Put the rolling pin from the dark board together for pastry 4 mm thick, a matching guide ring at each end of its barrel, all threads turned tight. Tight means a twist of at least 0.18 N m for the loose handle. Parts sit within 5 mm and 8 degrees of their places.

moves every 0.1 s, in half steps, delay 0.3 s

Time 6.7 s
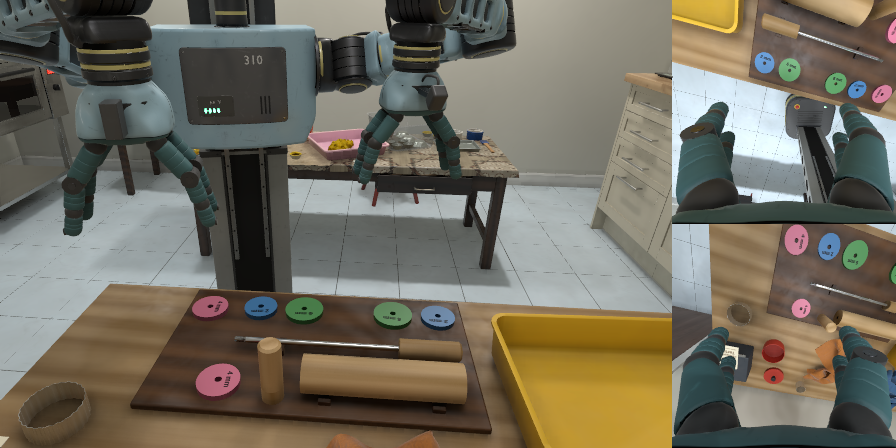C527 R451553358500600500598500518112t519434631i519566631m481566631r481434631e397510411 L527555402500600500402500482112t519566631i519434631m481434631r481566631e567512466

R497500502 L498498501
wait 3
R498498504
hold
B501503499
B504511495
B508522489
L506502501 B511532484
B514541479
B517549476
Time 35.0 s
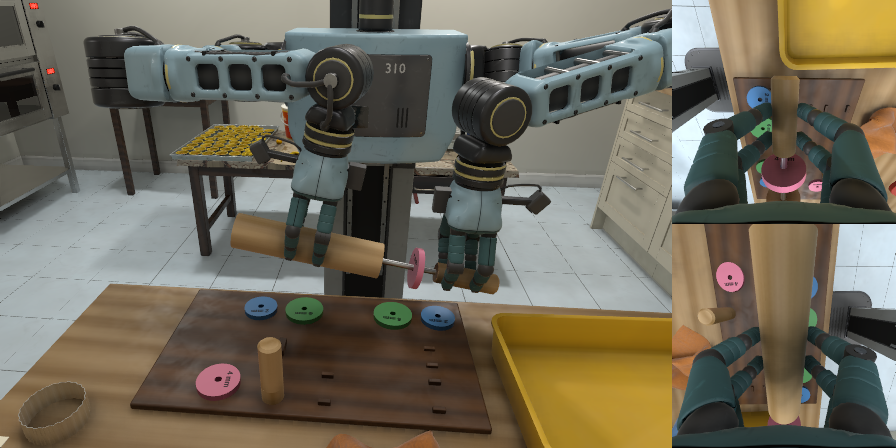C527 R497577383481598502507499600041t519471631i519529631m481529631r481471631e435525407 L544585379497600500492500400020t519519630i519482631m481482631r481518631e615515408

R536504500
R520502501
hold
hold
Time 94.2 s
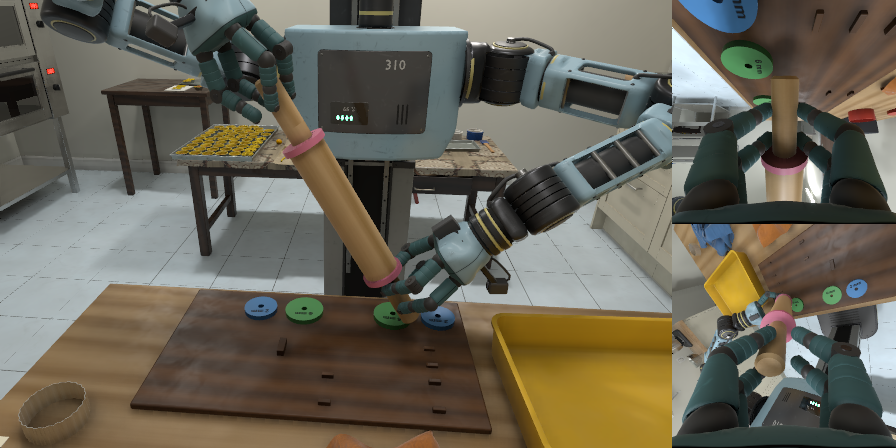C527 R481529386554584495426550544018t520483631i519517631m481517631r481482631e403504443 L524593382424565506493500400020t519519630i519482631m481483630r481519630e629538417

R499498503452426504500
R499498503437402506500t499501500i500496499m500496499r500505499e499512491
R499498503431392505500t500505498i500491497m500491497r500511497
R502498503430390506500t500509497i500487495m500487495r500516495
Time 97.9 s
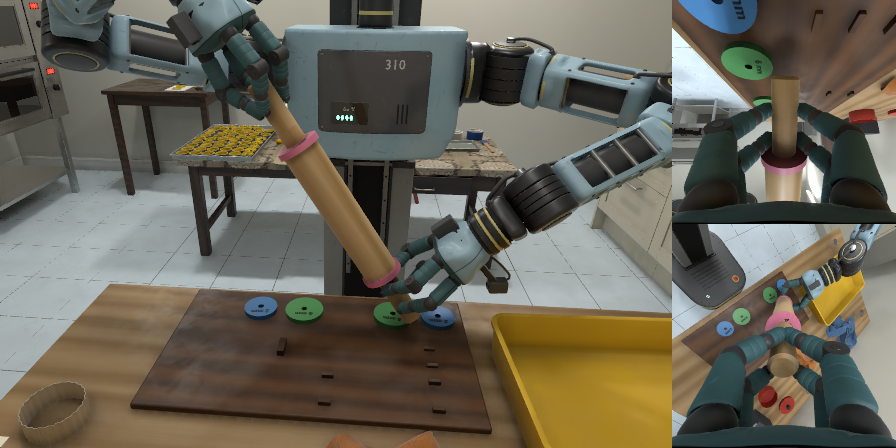C527 R481529386554584496555461426000t519496629i519505630m481504630r481495630e402514438 L524594382425566506492500400020t519519631i519483631m481482631r481519630e628537417

hold
hold
hold
R501498504525538498500
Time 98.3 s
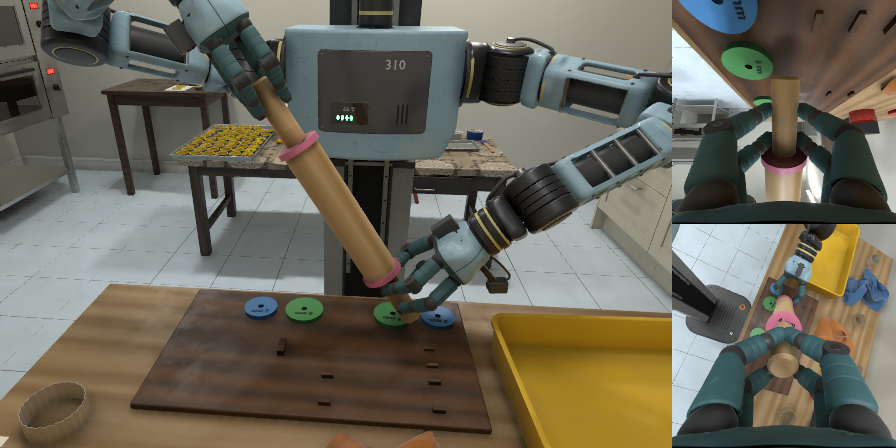C527 R481529386554584495526478406000t519496629i519505630m481504630r481495630e402513438 L524594382425566506492500400020t519519631i519483631m481482631r481519630e628537417

R501498504550576495500e500486507
R499498503566604494500
R499498503568606493500
R499498503548576496500
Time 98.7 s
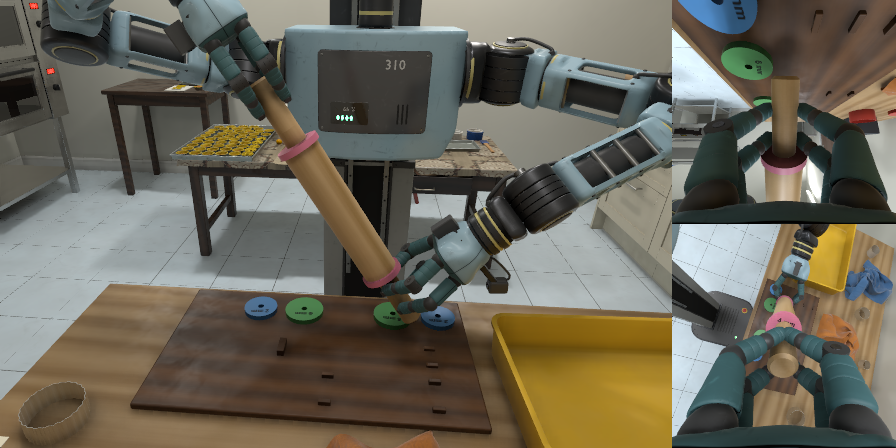C527 R481529386554584496507491401000t519496629i519505630m481504630r481495630e402512439 L524594382425566506492500400020t519519631i519483631m481482631r481519630e628537417

R499498503525540498500 L499498503501498504500
hold
hold
Lt500472487
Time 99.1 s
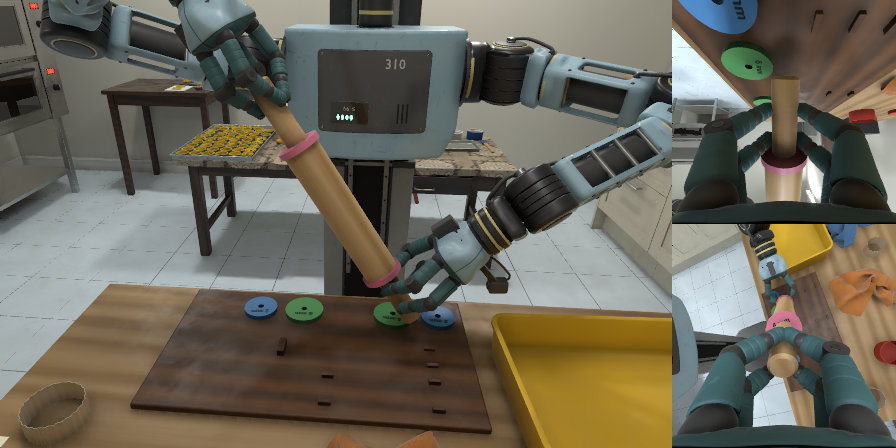C527 R481529386554584496461520410000t519496629i519505630m481504630r481495630e402510440 L524594382425566506492500400020t519519631i519483631m481482631r481519630e628537417

R501498504504506499500
R499498503525540498500 L501496502501500502500
R499498503548576496500e503486505
R499498503566602494500
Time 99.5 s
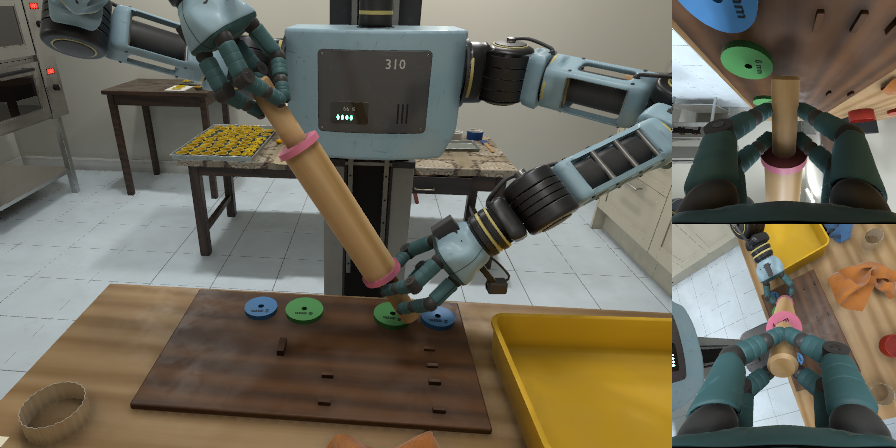C527 R481529386554584495458522412000t519496629i519505630m481504630r481495630e402510440 L524594382424565505493500400020t519519631i519483631m481482631r481519630e629538417

R501498504568606493500
R501498504548576496500
R499498503525540498500
hold
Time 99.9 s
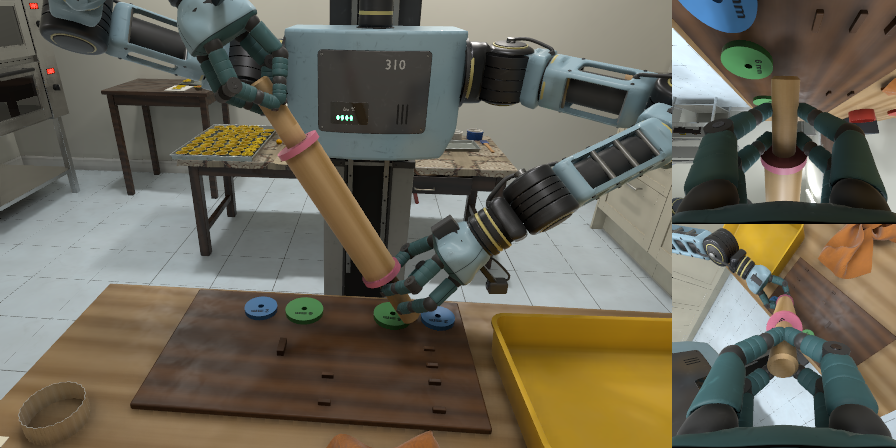C527 R481529386554584496427544448000t519496629i519505630m481504630r481495630e402509441 L524594382425565506492500400020t518519631i519483631m481482631r481518630e628538417

hold
hold
Rt499526483i500462467m500463468r500538468
Rt499518489i500471479m500472479r500529479
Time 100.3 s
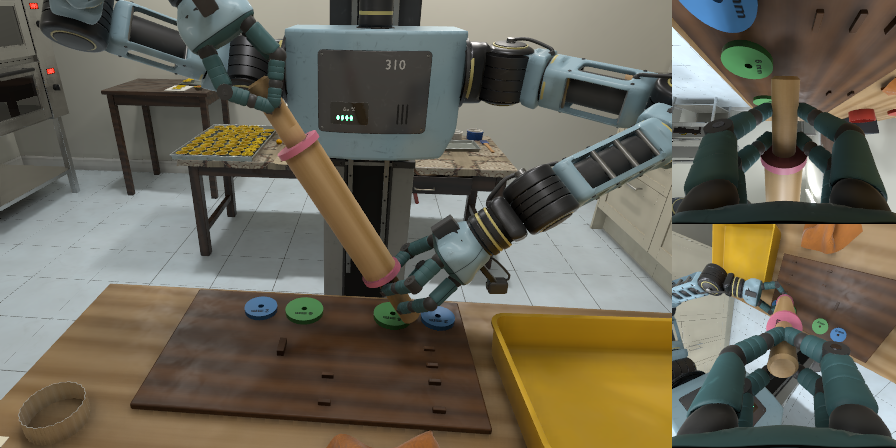C527 R481529386554584495418551475000t519496629i519505630m481504630r481495630e402508442 L524593382425565506492500400020t518519631i519483631m481482631r481518630e628538417

R502498503t499501498i500493495m500494495r500507495
Rt499488502i500511501m500512501r500490501
Rt499487502i500513501m500513501r500488501
Rt499488502i500513502m500513502r500487502
Rt500495501i500510501m500510501r500492501
R499500503m500506501r500497501 L501496502499500503500
R499500503496494501500i500501500m500501500
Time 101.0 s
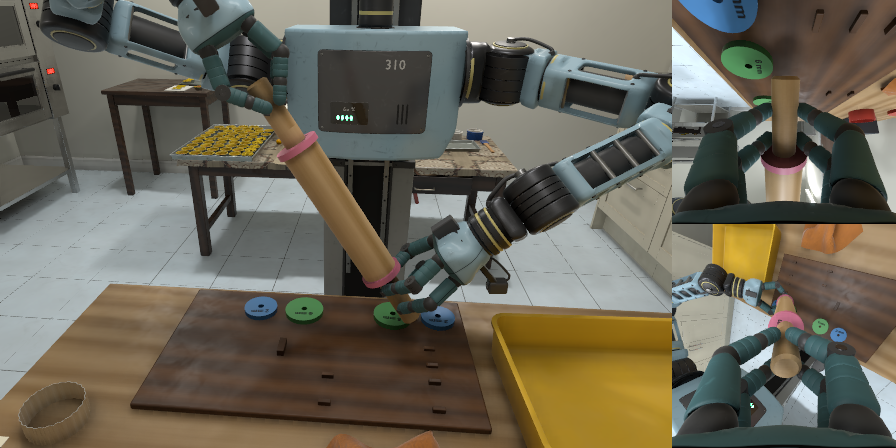C527 R482529386554584495418551475013t518485631i519514630m481513630r481486630e402508441 L524594382425566506492500400020t519519631i519483631m481482631r481519630e628538417

R499500503475462502500i500498500m500498500r500501500e501502497
R499498503453426505500
R501498504437402506500
R499498503432392507500e501512490
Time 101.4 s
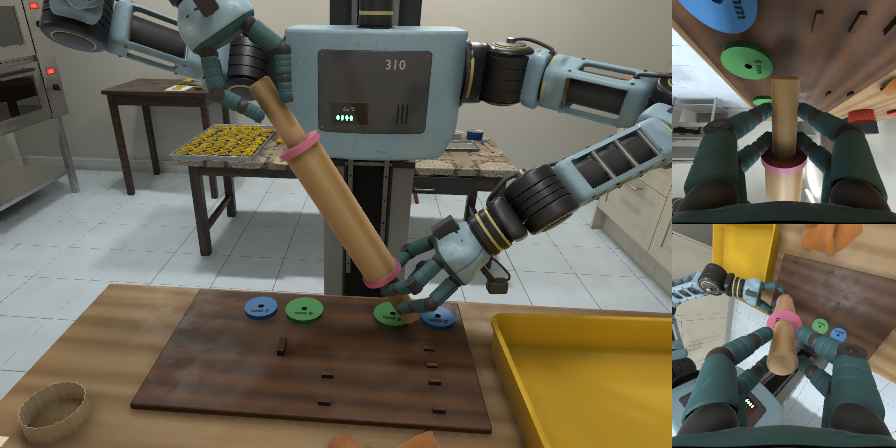C527 R481529386554584495418551474023t519481631i519521631m481520631r481481631e402508442 L524594382425565506492500400020t519519631i519483631m481482631r481519630e629538417

R499498503430390506500
R501498502430390506500
R502500503430390506500 L501496504
R501500502430388506500e501512490
